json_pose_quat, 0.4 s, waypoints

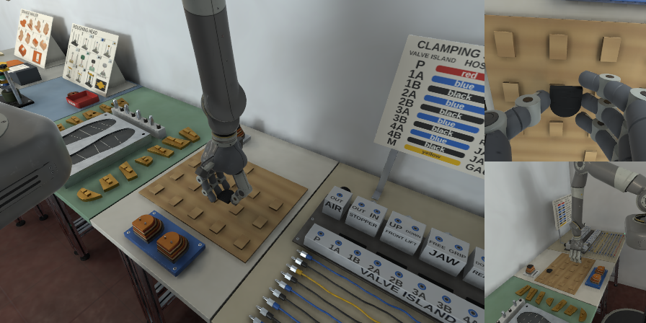R 479 -145 885, 1 1 -100, 19 98 1, 36, tips 0 -30 175, 30 25 177, 0 29 178, -30 26 178. Base. Camera -42 -445 1451, 72 35 -60, 44 -90 1
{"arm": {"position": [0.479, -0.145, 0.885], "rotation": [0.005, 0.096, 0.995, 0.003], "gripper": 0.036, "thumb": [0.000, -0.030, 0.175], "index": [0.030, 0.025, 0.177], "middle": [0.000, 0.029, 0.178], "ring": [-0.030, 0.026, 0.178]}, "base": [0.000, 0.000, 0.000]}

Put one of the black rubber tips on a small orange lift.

{"arm": {"position": [0.345, -0.100, 0.898], "gripper": 0.022, "thumb": [0.000, -0.027, 0.174], "middle": [0.000, 0.024, 0.177], "ring": [-0.030, 0.026, 0.177]}}
